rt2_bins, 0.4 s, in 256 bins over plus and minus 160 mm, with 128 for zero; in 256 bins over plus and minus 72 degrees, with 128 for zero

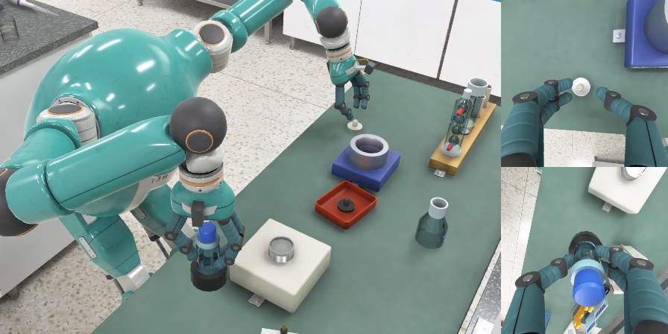R 501 -336 1044, 0 0 -100, 90 44 0, 26, tips 0 -21 145, 12 22 147, -12 22 146. L 451 352 918, 32 11 -94, -8 -99 -14, 33, tips 0 25 145, 12 -24 146, -12 -25 147. Camera 869 -792 1675, -42 66 -62, 84 54 0

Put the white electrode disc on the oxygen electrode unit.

0 128 128 128 128 128 128 231 128 128 128 128 128 128 128 128 128 128 129 121 128 129 129 189 128 128 128 128 128 128 128 128 128
